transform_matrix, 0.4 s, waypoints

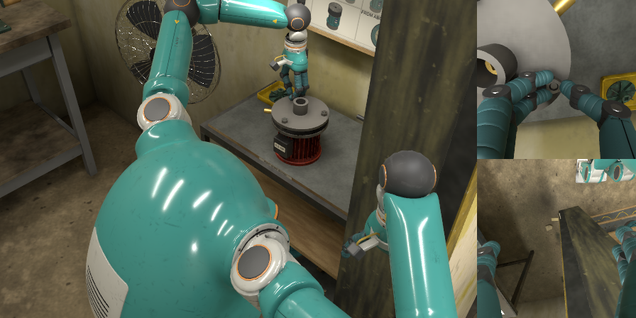R 182 -344 301, 0 0 -100, 0 100 0, 126, tips 0 -75 146, 12 74 147, -12 74 147. L 497 322 178, -1 1 -100, 0 100 1, 7, tips 0 12 145, 12 -12 146, -12 -12 147. Base. Camera -272 -660 1024, 38 64 -66, 85 -53 -3
right matrix: -1.000 -0.001 0.001 0.182 -0.001 1.000 0.000 -0.344 -0.001 0.000 -1.000 0.301; gripper: 0.126; thumb: 0.000 -0.075 0.146; index: 0.012 0.074 0.147; middle: -0.012 0.074 0.147
left matrix: -1.000 -0.002 -0.008 0.497 -0.002 1.000 0.008 0.322 0.008 0.008 -1.000 0.178; gripper: 0.007; thumb: 0.000 0.012 0.145; index: 0.012 -0.012 0.146; middle: -0.012 -0.012 0.147
base: 0.000 0.000 0.000

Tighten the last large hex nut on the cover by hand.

left matrix: -0.613 0.790 -0.007 0.500 0.790 0.613 0.008 0.320 0.011 -0.001 -1.000 0.178; gripper: 0.000; thumb: 0.000 0.004 0.142; index: 0.012 -0.006 0.144; middle: -0.012 -0.004 0.144
